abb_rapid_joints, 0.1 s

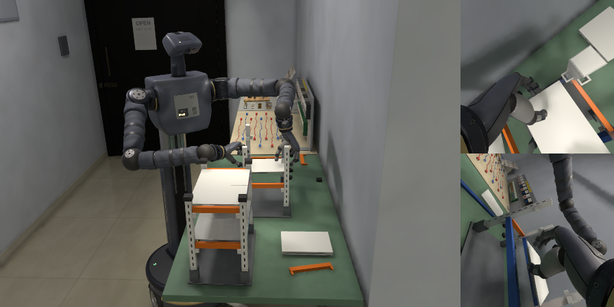R joints 53 25 -64 92 120 -48 -100, 474 102 212, 21 70 -68, -57 65 50, 40, tips 16 20 124, 24 74 125, 7 74 125, -10 40 66, -21 39 60. L joints 94 43 -99 85 84 -84 100, 588 229 214, -24 -41 -88, -51 -72 47, 40, tips 15 -19 125, 23 -74 125, 6 -74 125, -10 -40 66, -22 -39 60. Torso joints 769. Base. Camera 1934 -786 903, -81 46 -36, 50 86 -4
T_ROB_R: MoveAbsJ [52.8,25.1,-64.3,91.8,120.4,-48.2,-99.7], vmax, fine, tool0;
T_ROB_R: g_MoveTo 39.9;
T_ROB_R: Set_thumb [15.6,19.5,124.4];
T_ROB_R: Set_index [23.6,74.4,125.4];
T_ROB_R: Set_middle [6.6,74.5,125.3];
T_ROB_R: Set_ring [-9.7,40.3,65.7];
T_ROB_R: Set_little [-21.4,38.9,59.6];
T_ROB_L: MoveAbsJ [94.4,42.5,-99.1,85.3,84.4,-83.6,99.5], vmax, fine, tool0;
T_ROB_L: g_MoveTo 40.1;
T_ROB_L: Set_thumb [15.1,-19.1,124.6];
T_ROB_L: Set_index [23.4,-74.2,125.2];
T_ROB_L: Set_middle [6.2,-74.2,125.0];
T_ROB_L: Set_ring [-9.9,-40.5,66.1];
T_ROB_L: Set_little [-21.6,-39.4,59.9];
Set_torso [768.7];
Set_base [0.0,0.0,0.0];

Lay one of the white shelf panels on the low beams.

T_ROB_R: MoveAbsJ [52.2,24.4,-64.0,90.7,120.4,-48.4,-101.0], vmax, fine, tool0;
T_ROB_R: g_MoveTo 37.4;
T_ROB_R: Set_thumb [9.1,22.3,124.2];
T_ROB_R: Set_little [-21.2,38.9,59.7];
T_ROB_L: MoveAbsJ [93.7,42.4,-99.1,85.3,84.2,-82.9,99.6], vmax, fine, tool0;
T_ROB_L: g_MoveTo 25.2;
T_ROB_L: Set_thumb [15.4,-18.8,123.9];
T_ROB_L: Set_index [22.9,-69.7,124.6];
T_ROB_L: Set_middle [6.1,-69.7,123.8];
T_ROB_L: Set_ring [-9.9,-40.5,66.2];
T_ROB_L: Set_little [-21.4,-39.4,60.0];
Set_base [0.1,0.0,0.0];
